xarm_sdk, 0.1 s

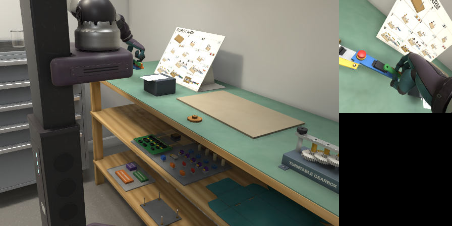R 467 489 948, -6 -2 -100, 98 -17 -6, 3, tips 17 34 106, 18 58 108, 7 45 62, -10 43 56, -22 42 51. Base. Camera -329 -950 1301, 54 76 -36, 82 -57 4
arm.set_servo_cartesian([467.0, 488.9, 948.1, -176.8, 1.6, 80.3])
arm.set_gripper_position(23)
arm.move_thumb(17.3, 33.8, 106.1)
arm.move_index(18.3, 57.6, 108.1)
arm.move_middle(6.7, 45.2, 62.4)
arm.move_ring(-10.4, 42.6, 55.8)
arm.move_little(-21.9, 41.7, 50.8)
base.move(0.0, 0.0, 0.0)

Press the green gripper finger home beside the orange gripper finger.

arm.set_servo_cartesian([467.1, 489.2, 955.2, -176.8, 1.6, 80.3])
arm.set_gripper_position(0)
arm.move_thumb(17.1, 38.7, 103.3)
arm.move_index(19.7, 50.7, 104.2)
arm.move_middle(6.7, 44.4, 62.9)
arm.move_ring(-10.6, 42.9, 55.4)
arm.move_little(-21.2, 40.8, 51.6)
base.move(0.0, 0.1, 0.0)
